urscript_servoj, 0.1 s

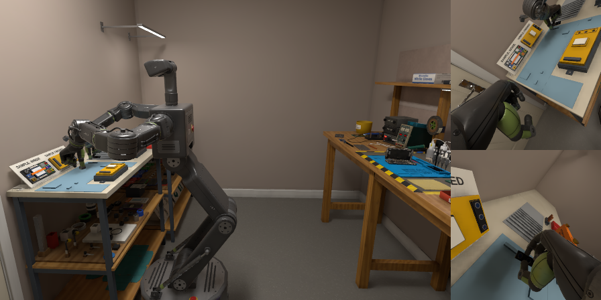R joints 97 9 -120 68 -102 105 -37, 560 -183 44, 2 -20 -98, 6 -98 20, 4, tips 18 32 107, 19 58 108, 7 44 63, -10 41 57, -22 42 51. L joints 80 88 -73 130 87 -59 12, 383 291 132, 0 0 -100, -85 52 0, 19, tips 17 -23 107, 17 -71 108, 6 -43 74, -10 -41 66, -21 -40 59. Torso joints 425. Base. Camera -300 1425 518, 4 -97 -25, -100 -4 -1
servoj([1.6873, 0.1527, -2.0948, 1.1863, -1.7861, 1.8261, -0.6508]) # right
rq_move(244) # right
set_thumb([0.018, 0.032, 0.107]) # right
set_index([0.019, 0.058, 0.108]) # right
set_middle([0.007, 0.044, 0.063]) # right
set_ring([-0.010, 0.041, 0.057]) # right
set_little([-0.022, 0.042, 0.051]) # right
servoj([1.3905, 1.5433, -1.2777, 2.2688, 1.5149, -1.0239, 0.2077]) # left
rq_move(205) # left
set_thumb([0.017, -0.023, 0.107]) # left
set_index([0.017, -0.071, 0.108]) # left
set_middle([0.006, -0.043, 0.074]) # left
set_ring([-0.010, -0.041, 0.066]) # left
set_little([-0.021, -0.040, 0.059]) # left
set_torso([0.425])
set_base([0.000, 0.000, 0.0000])

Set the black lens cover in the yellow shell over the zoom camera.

servoj([1.7254, 0.1933, -2.0317, 1.4149, -1.6880, 1.8878, -0.4559]) # right
rq_move(255) # right
set_thumb([0.018, 0.039, 0.103]) # right
set_index([0.019, 0.053, 0.105]) # right
set_middle([0.007, 0.045, 0.062]) # right
set_ring([-0.010, 0.042, 0.057]) # right
set_little([-0.021, 0.041, 0.052]) # right
servoj([1.3798, 1.5444, -1.2872, 2.2693, 1.5017, -1.0089, 0.2081]) # left
set_thumb([0.017, -0.022, 0.107]) # left
set_torso([0.430])
